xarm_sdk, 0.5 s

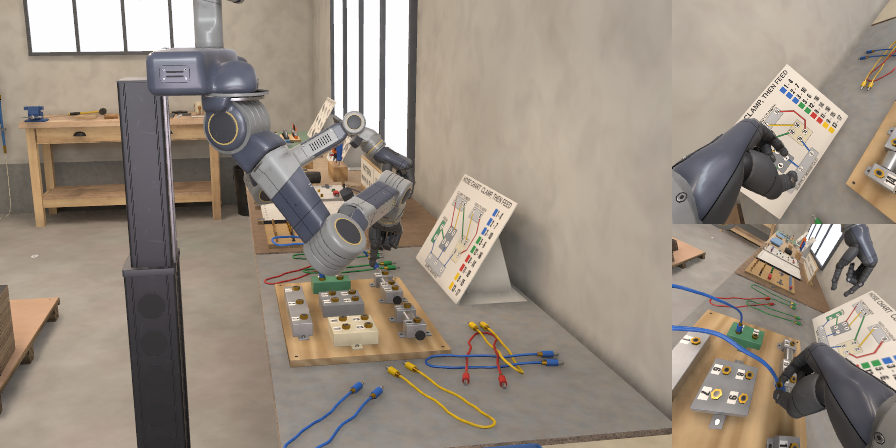R 400 34 999, -17 6 -98, 28 96 1, 1, tips 15 36 124, 16 59 125, 7 45 63, -10 43 56, -22 41 51. L 534 311 1098, 13 -6 -99, -90 42 -14, 14, tips 15 -27 124, 15 -67 126, 6 -44 74, -10 -41 66, -21 -39 59. Base. Camera 64 -1651 1524, 14 96 -25, 99 -15 -1
right.set_servo_cartesian([399.8, 34.3, 999.0, 179.4, -10.5, 164.1])
right.set_gripper_position(11)
right.move_thumb(15.0, 35.8, 123.5)
right.move_index(16.1, 58.6, 125.2)
right.move_middle(6.6, 45.4, 62.6)
right.move_ring(-9.9, 42.8, 56.0)
right.move_little(-21.7, 41.4, 51.1)
left.set_servo_cartesian([534.4, 311.1, 1097.9, -172.1, 0.1, -114.9])
left.set_gripper_position(120)
left.move_thumb(15.4, -26.7, 124.2)
left.move_index(15.2, -67.0, 125.7)
left.move_middle(6.2, -43.6, 73.9)
left.move_ring(-9.8, -40.5, 65.7)
left.move_little(-21.5, -38.8, 59.3)
base.move(0.0, 0.0, 0.0)

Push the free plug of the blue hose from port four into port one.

right.set_servo_cartesian([276.9, 86.2, 997.9, 179.7, -34.3, 151.1])
right.set_gripper_position(0)
right.move_thumb(19.3, 67.1, 108.0)
right.move_index(21.7, 26.5, 108.1)
right.move_middle(6.5, 44.9, 63.1)
right.move_ring(-10.0, 42.8, 56.0)
right.move_little(-21.2, 41.0, 51.6)
left.set_servo_cartesian([534.2, 311.2, 1097.6, -172.1, 0.1, -114.9])
left.set_gripper_position(126)
left.move_thumb(15.3, -26.5, 124.2)
left.move_index(14.9, -67.1, 125.6)
left.move_middle(6.1, -43.7, 74.2)
left.move_ring(-9.8, -40.7, 65.7)
left.move_little(-21.3, -38.8, 59.4)
base.move(-0.1, 0.0, 0.0)
